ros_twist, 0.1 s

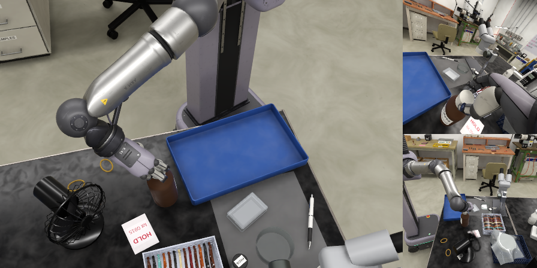R 386 -530 173, -10 39 -91, 97 24 0, 25, tips 10 20 104, 21 55 105, 4 59 105, -8 36 47. Camera 781 -684 880, -48 32 -82, 55 84 1

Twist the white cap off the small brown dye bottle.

twist: {linear: {x: 0.000, y: 0.000, z: 0.000}, angular: {x: 0.00, y: 0.00, z: 0.00}}
gripper: {position: 0.010}
thumb: {thumb_x: 0.012, thumb_y: 0.002, thumb_z: 0.007}
index: {index_x: 0.000, index_y: 0.000, index_z: 0.000}
middle: {middle_x: 0.000, middle_y: 0.000, middle_z: 0.000}
ring: {ring_x: 0.000, ring_y: 0.000, ring_z: 0.000}
